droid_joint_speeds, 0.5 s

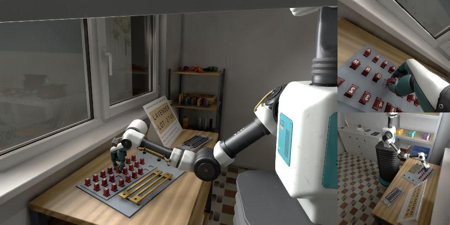R joints 43 4 70 -11 -75 23, 653 -304 61, 0 0 -100, 91 -42 0, 4, tips 15 34 124, 16 61 126, 6 44 70, -10 40 62, -21 39 56. Torso joints 287. Base. Camera 280 516 544, 17 -95 -25, -98 -18 2

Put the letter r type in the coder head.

[-0.03, 0.50, 0.11, 0.51, -0.08, -0.14, 1.00, 0.000, 0.000, 0.000, 0.000, 0.000, 0.000, 0.000, 0.000, 0.000, 0.000, 0.000, 0.000, 0.000, 0.000, 0.000, 0.000, 0.000, 0.000, 0.000]
